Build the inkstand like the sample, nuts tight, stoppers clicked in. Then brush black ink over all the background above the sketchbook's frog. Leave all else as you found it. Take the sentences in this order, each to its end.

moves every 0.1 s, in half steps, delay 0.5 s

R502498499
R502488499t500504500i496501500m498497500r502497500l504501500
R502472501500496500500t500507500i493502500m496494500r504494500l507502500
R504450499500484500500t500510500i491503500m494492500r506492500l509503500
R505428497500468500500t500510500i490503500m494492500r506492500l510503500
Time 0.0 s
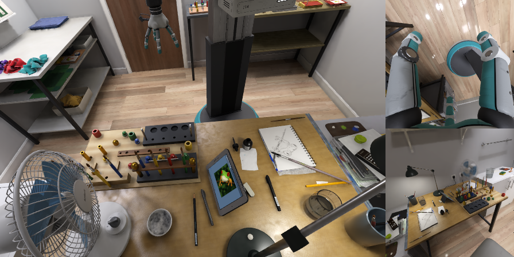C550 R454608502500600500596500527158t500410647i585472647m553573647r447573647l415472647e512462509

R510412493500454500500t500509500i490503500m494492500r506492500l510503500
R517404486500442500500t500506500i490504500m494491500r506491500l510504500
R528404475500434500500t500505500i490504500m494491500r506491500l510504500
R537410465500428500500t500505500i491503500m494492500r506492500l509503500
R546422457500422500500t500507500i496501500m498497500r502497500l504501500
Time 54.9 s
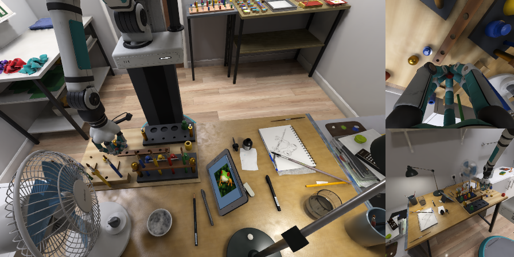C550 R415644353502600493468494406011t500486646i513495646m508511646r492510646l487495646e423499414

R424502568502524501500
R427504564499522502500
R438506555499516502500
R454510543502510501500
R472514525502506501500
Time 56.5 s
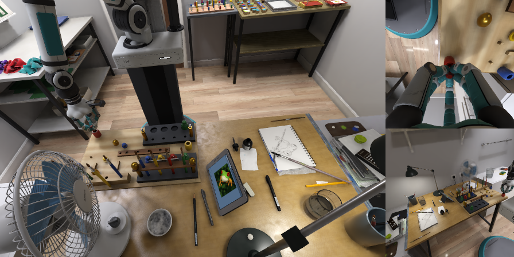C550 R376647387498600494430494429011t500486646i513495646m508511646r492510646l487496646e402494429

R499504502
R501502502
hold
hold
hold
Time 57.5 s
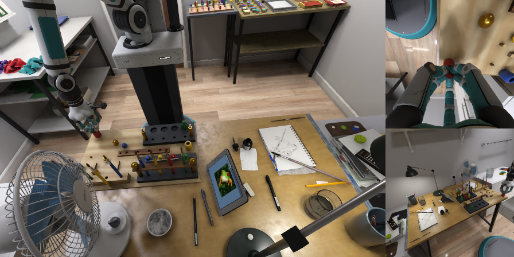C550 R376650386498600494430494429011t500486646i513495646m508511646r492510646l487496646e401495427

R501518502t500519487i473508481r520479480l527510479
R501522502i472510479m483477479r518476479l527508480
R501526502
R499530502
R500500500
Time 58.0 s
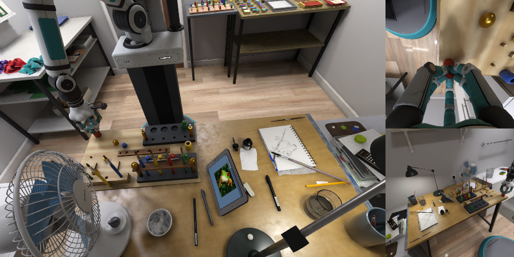C550 R376651386498600494430494429011t500486646i513495646m508511646r492510646l487496646e400496426

hold
hold
hold
hold
hold
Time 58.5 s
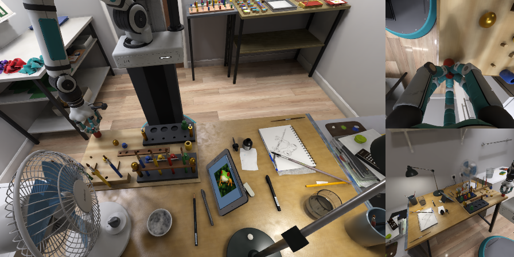C550 R376651386498600493430494429011t500487645i513495646m508511646r492511646l487496645e400496425

R501486502
R507470504500498500500
R532460503500492500500
R562460503498486499500
R584470505498478499500
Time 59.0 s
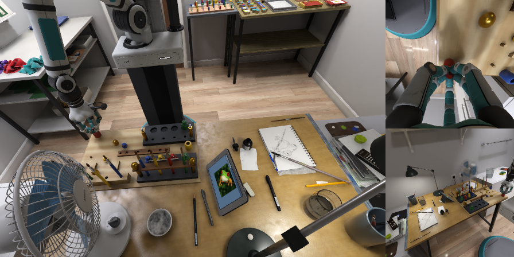C550 R376651386498600494430494429011t500487645i513496646m508511646r492510646l487496646e400496426

R598480506500472500500
R605488505500468500500
R605492505500466500500t500518488i472509479m484476479l526510480
R600494506501464498500
R596496505501464498500
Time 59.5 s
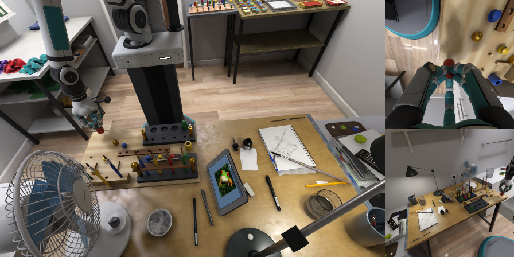C550 R386643387499600493436494424011t500487645i513496646m508511646r492510646l487496646e407490431

R595500502499464498500
R597500503499462498500
R597498503501462498500
R596498505501464498500
R601500504499464498500
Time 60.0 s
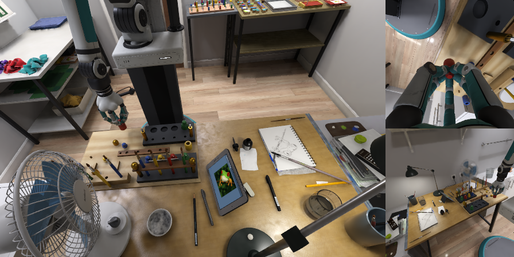C550 R414641388500600493463494407011t500486646i513496646m508511646r492510646l487496646e421486434

R603500503499464498500
R603502503501468498500
R601504504501472498500
R584506504501478498500
R564510502501486498500
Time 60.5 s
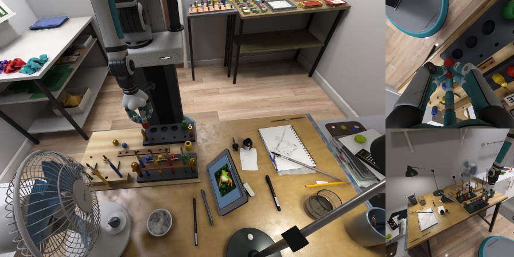C550 R441641389503600494497494400011t500486646i513496646m508511646r492510646l487496646e434485434

R537514500501492498500
R515516500
R504510501
hold
R498498501498500499500
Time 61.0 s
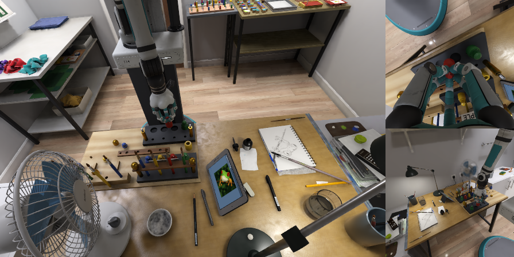C550 R468642390504600495523494403011t500486646i513496646m508511646r492510646l487496646e447487433

R498498501
hold
hold
R498502499499500502500
R499506498501500502500
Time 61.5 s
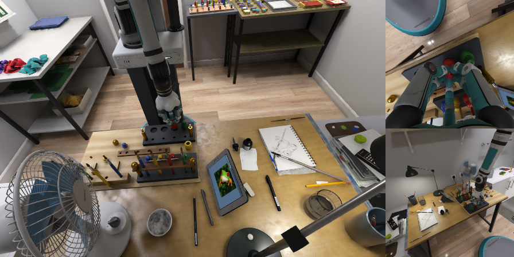C550 R472645390505600495526494404011t500486646i513496646m508511646r492510646l487496646e451490430

R498508499501500502500i472508479r519477478l527510479
R498508501
R499508502
R498508501
R498508501
R498508501
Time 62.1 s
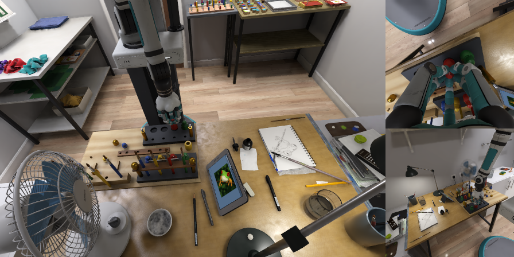C550 R472646389504600495526494404011t500486646i513496646m508511646r492510646l487496646e451490429

hold
hold
hold
Rt500513492i480506488m489484488r513484487l518507488
Rt500503499i495501498m497496498r503496498l505502498
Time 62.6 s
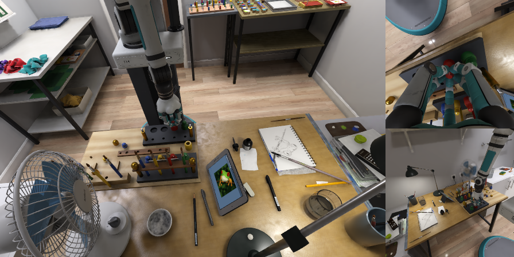C550 R472649389503600495526495404011t500486646i513495646m508511646r492510646l487496646e453492427

Rt500499500i501500500m500501500r500501500l499500500
hold
Rt500499499i501500499m500500499r500500499
Rm500500499r500500499l499500499
Rt500497499i503499499m502502499r498503499l496499499
Rt500494500i506498500m504505499r496506499l494498500
Rt500494501m504505500r497506500
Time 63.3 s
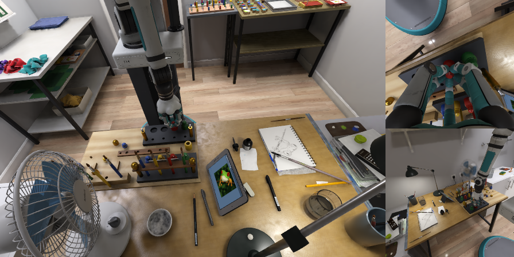C550 R472649389503600495526495404014t500485646i515495647m509513647r491512647l486495646e453492426

Rt500497501i503499501m502503501r498504501l497499501
Rm501501501r500501501
hold
hold
R498482501
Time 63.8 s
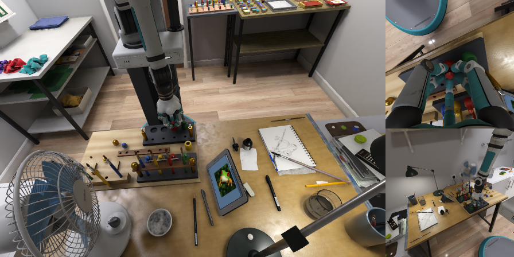C550 R472650389503600495526495404023t500480645i518494646m511515646r488515646l481494646e453493426

R494464500
R476448491500502500500
R454440478502504501500
R433448464502506501500
R417464455502506501500
R408478452501506502500
R406486450501508502500
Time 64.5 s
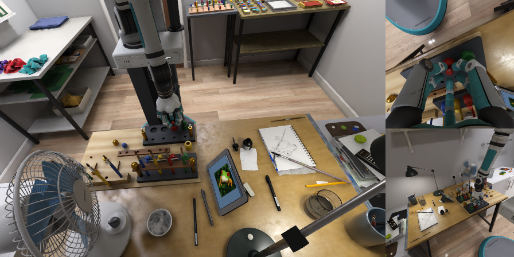C550 R471646389503600495526495404027t500478646i520493647m513518647r487517647l479493646e451490429

R406492450501508502500
R406496450501508502500
R406498450501508502500
R406500450501508502500
R406504452501510502500
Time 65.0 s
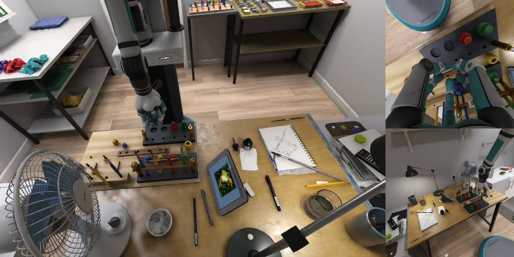C550 R452634379503600497521496402027t500478646i520493647m513517647r487517647l479493646e439485434

R406508452501508502500
R408514451501506502500
R413524454499506502500
R429536465499506502500
R449544475
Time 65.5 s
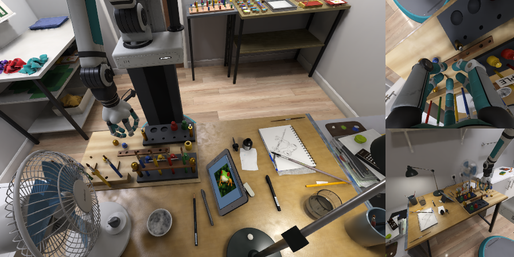C550 R426633364501600498513498401027t500478646i520493647m513517647r487517647l479493646e428489427

R475542486499502502500
R494532498
R501516502
hold
hold
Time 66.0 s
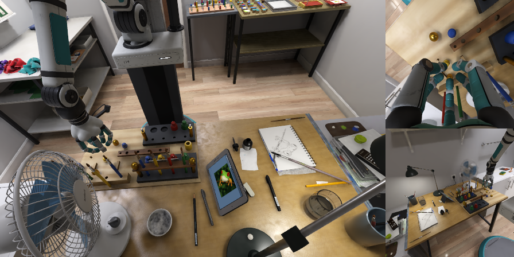C550 R402639351501600500506500400027t500478646i520493647m513517647r487517647l479493646e417498415

R499510502
R499524502
R499528502
R499526502
R499524502
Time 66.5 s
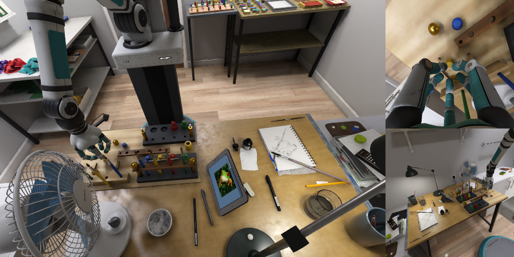C550 R399647350500600500506500400027t500478646i520493647m513517647r487517647l479493646e415504410

R499524502
R500520500
R499516502
R499508502
hold
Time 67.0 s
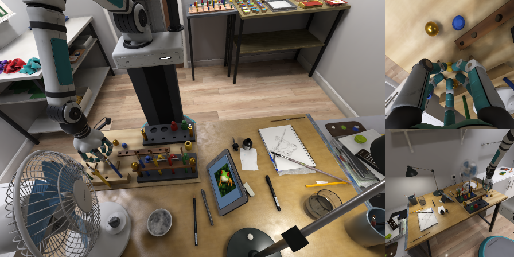C550 R399653350500600500506500400027t500478646i520493647m513517647r487517647l479493646e414507407

hold
Rt500501500i498501500m499498500r501498500l501500500
Rt500504500i495502500m497496500r503496500l504501500
Rm497496500r503496500
Rt500504500i495502500m497496500r503495500l504501500
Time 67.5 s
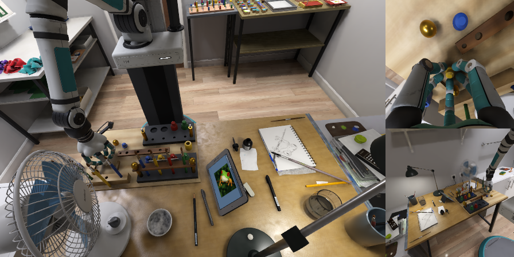C550 R399658349500600500506500400027t500478646i520493647m513517647r487517647l479493646e413510405

Rt500504501i495502500m497495500r503495500l504502501
Rt500504501i495502500m497495500r504495500l504502501
Rt500505500i499500499m496495499r501499499l505502500
Rt500502499i497501499m498498499r503497498l503501499
Rt500509494i486504492m491489492r509488491l513504492
Rt500517489i476508484m485480483r516479483l523507484
Rt500522485i470510477m481475476r519474476l529509477
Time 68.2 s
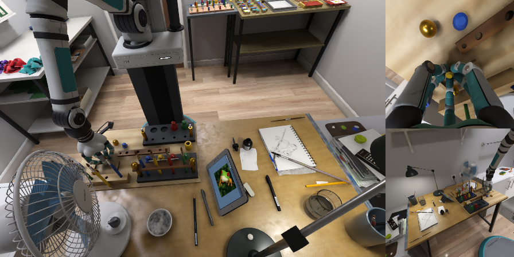C550 R399658350500600500506500400016t500483647i515495647m509513647r491512647l484495647e413510405

Rt500521486m482475477r518475477l528509478
Rr518475478l528509479
Rt500520487
Rm482476478
R499496502
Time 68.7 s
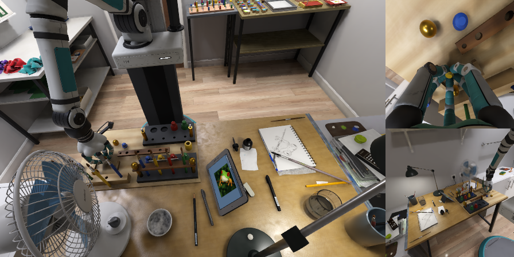C550 R399658350500600500506500400012t500486646i513496647m508511647r492511647l486496647e413510405

R499482502
R505466504500498500500
R526452505500496500500
R548448508501494498500
R571454512501490498500
R589466515500488500500
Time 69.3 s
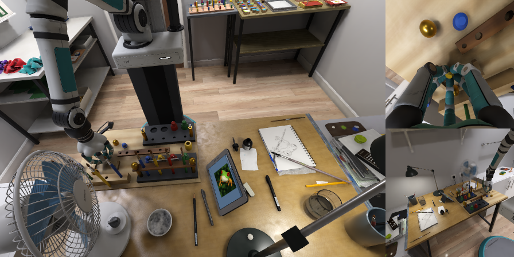C550 R399658350500600500506500400011t500486646i513496647m508510647r492511647l487496646e413510405

R596478515500488500500
R597486516500488500500
R597492516500486500500
R597494518501484498500
R597496518501484498500
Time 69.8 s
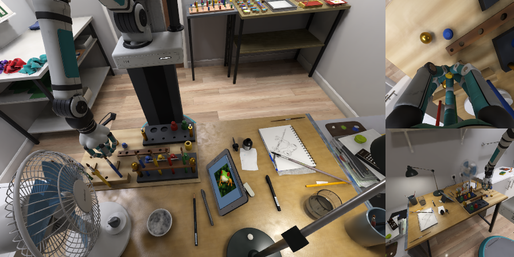C550 R409646351500600500511500401011t500486646i513496647m508510647r492511647l487496646e420502411

R597498518501484498500i472511478l528508479
R597498516501484498500
R597498516501486498500
R597500516501486498500
R597502518501486498500
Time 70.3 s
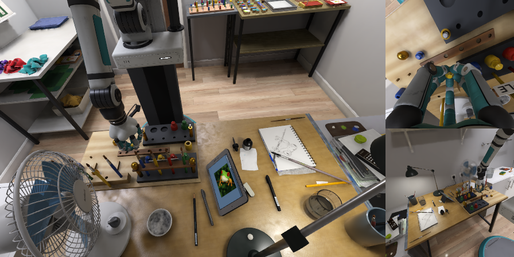C550 R437643355500600500524500403011t500486646i513496647m508510647r492511647l487496646e434497415

R595502517498488499500
R590502513498490499500
R573506513501494498500
R555508510501496498500
R531512507
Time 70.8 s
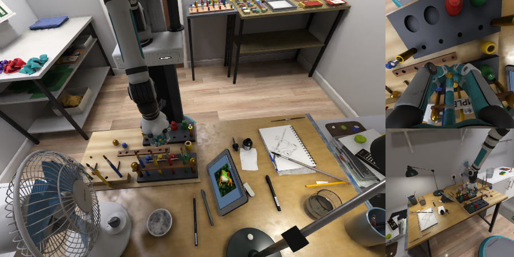C550 R465643359500600500538500407011t500486646i513496647m508510647r492511647l487496646e447498417

R512516503501498498500m482476477r517475479
hold
R498502501
hold
hold
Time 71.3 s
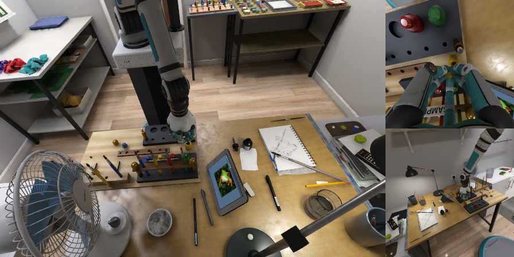C550 R487645363500600500545500411011t500486646i513496647m508510647r492511647l487496646e459501418

hold
hold
hold
R496498501
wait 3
R499498502
R501502502
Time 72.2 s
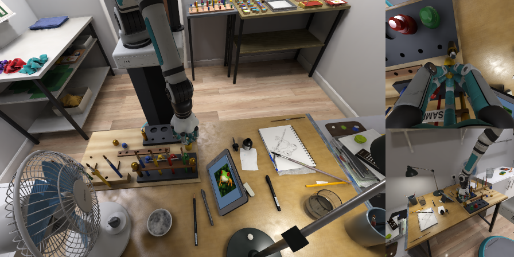C550 R489647363500600500546500411011t500486646i513496647m508510647r492511647l487496646e460503417

R501506502
R499506502
R498506501
R498506501
hold
hold
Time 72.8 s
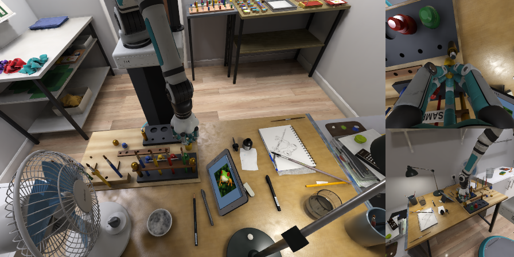C550 R489648363500600500546500411011t500486646i513496647m508510647r492511647l487496646e460503416

hold
R497500503
R498504501t501520487i472512478r516475479
R499506502
R499508502
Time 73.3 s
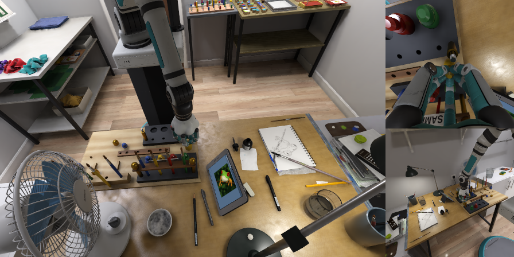C550 R489650363500600500546500411011t500486646i513496647m508510647r492511647l487496646e461504415

R498508501
R497514503
R499518504
R499522504i471509478m482476478r518475478l528509479
R497526503
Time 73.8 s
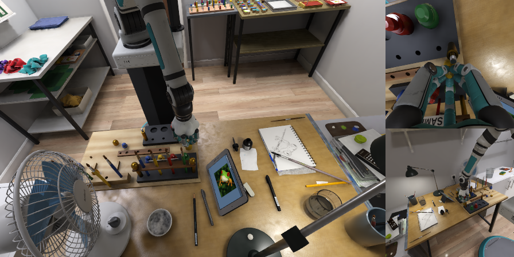C550 R489651363500600500546500411010t500486646i513496647m508510647r492510647l487496646e461505415

R497530503
R497534503
R498500499500500500500
R498500501
hold
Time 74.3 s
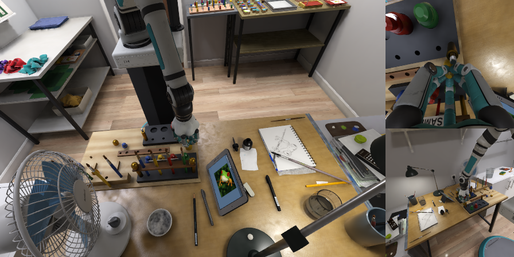C550 R489651363500600500546500411010t500486646i513496646m508510647r492510647l487496646e461505414

hold
hold
hold
R498486506
R494470505
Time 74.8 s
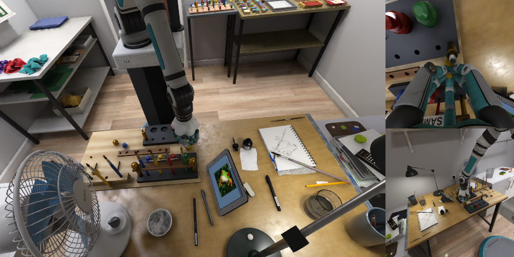C550 R489651363500600500546499411010t500486646i513496646m508510647r492510647l487496646e461505415

R480454505500502500500
R462450508
R437464511502504501500
R418480516502506501500
R413492533500508500500
R420496552500508500500
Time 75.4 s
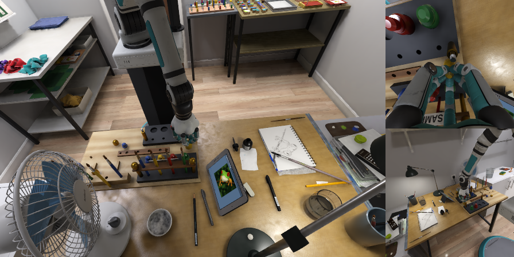C550 R489648363500600500546499411010t500486646i513496646m508510647r492510647l487496646e460503416

R438498572499506502500
R455500583501506502500
R470504577
R478510560500504500500
R487518538
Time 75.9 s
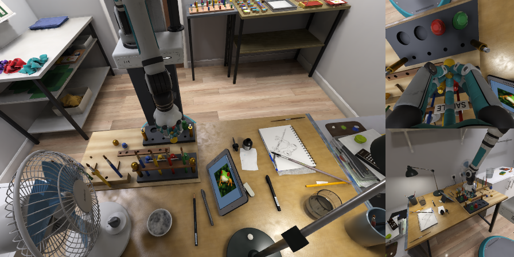C550 R471641367501600500541500409010t500486646i513496646m508510647r492510647l487496646e450494422

R493520517
R496512505
hold
hold
hold
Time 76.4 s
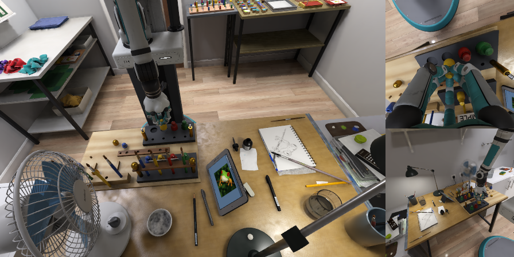C550 R460642387500600500537500407010t500486646i513496646m508510647r492510647l487496646e445488430

R500502500498500499500
R501504498494500498500
R498506499
R498506501
R498508501
R498508501
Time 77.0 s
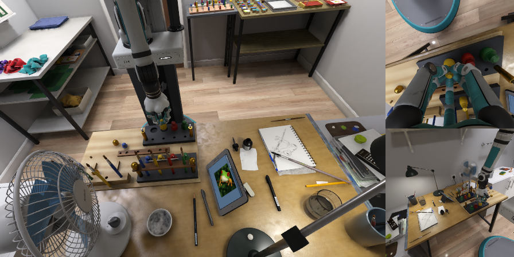C550 R459645389500600500536500407010t500486646i513496646m508510647r492510647l487496646e445489429

R498508501
R498508501
R498508501498500499500
R499506502
hold
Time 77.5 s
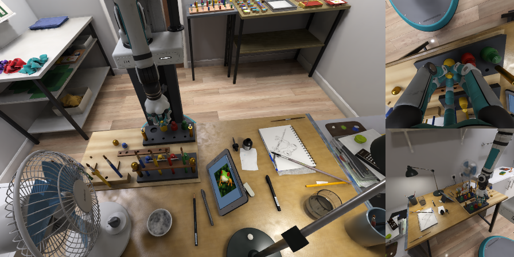C550 R459647388500600498536498407010t500486646i513496646m508510647r492510647l487496646e446490427

R498500501
hold
hold
Rt500516490i477508484m486481484r514480484l522507485
Rt500505497i492503496m495493496r505493496l508502496
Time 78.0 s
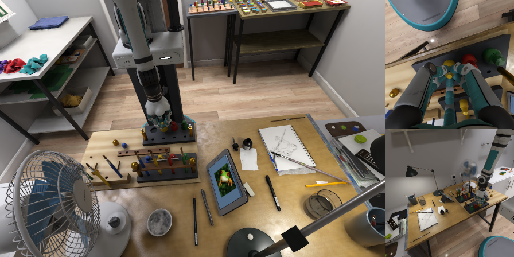C550 R459649388501600497536497407010t500486646i513496646m508510647r492510647l487496646e447492425

Rt500499500i501500500m500501500r500501500l499500500
hold
Ri501500500m500500499r500500499
Rt500499499m500500499r500500499l500500499
Rt500497499i503499499m501502499r498502499l498499499
Rt500493500i507498500m504506500r495506500l494498500
Ri508498500m504507500r495506500l494498500
Rt500497500i504499500m503504500r497504500l496498500
Rl499499500
Rt500501500r501500500
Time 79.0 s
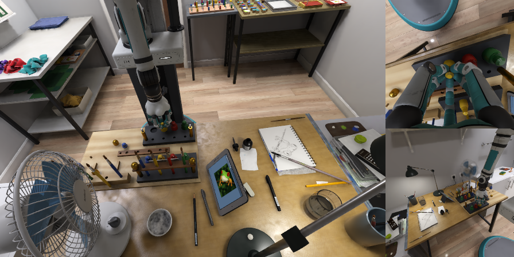C550 R459650388501600497536497407015t500484646i515495647m509512647r491512647l485495647e447492425

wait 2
R499484502
R495468503500502500500
R476462504500504500500
R453462503502506501500
R430474503502512501500
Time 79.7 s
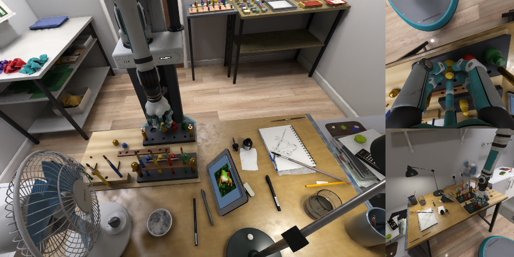C550 R459650388501600497536497407028t500478646i521493646m513518646r487518646l480493646e447492425

R412486502500516500500
R405494491502516501500
R406498479502518501500
R414500460502520501500
R420500446501518502500
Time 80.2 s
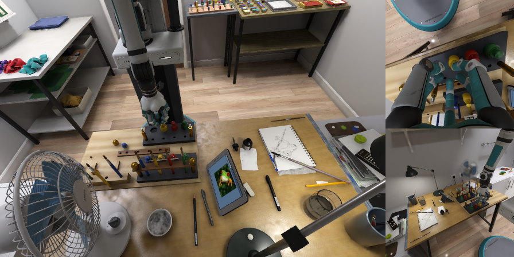C550 R454642388500600498534498406027t500479646i521493646m513518646r488518646l480493646e442487431

R432502434501516502500
R442504433502514501500
R457510446500510500500
R471518464499506502500
R486522483
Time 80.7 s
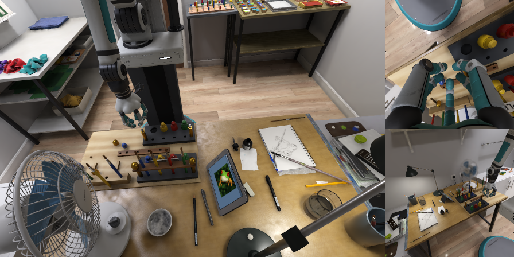C550 R430641384501600499517499402027t500479646i521493646m513518646r488518646l480493646e430487430

R497524497
R499514502
hold
hold
hold
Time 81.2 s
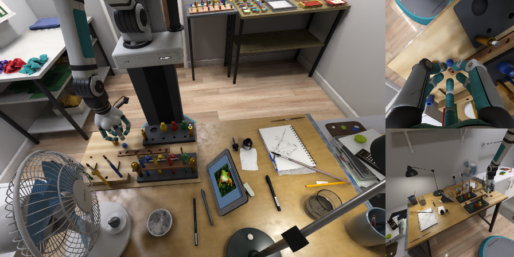C550 R416643368500600501506501400027t500479646i521493646m513518646r488518646l480493646e423494420

R499512502
R499524502
R500528500
R499526502498502499500
R499524504
